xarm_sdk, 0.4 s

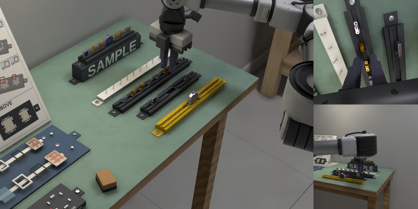R 657 -273 857, 0 -1 -100, -97 23 0, 18. Camera 227 855 1688, 29 -72 -63, -90 -42 7
arm.set_servo_cartesian([657.2, -273.0, 857.1, -179.8, -0.7, -103.5])
arm.set_gripper_position(141)

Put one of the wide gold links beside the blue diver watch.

arm.set_servo_cartesian([657.3, -273.1, 857.2, -179.8, -0.7, -103.5])
arm.set_gripper_position(2)
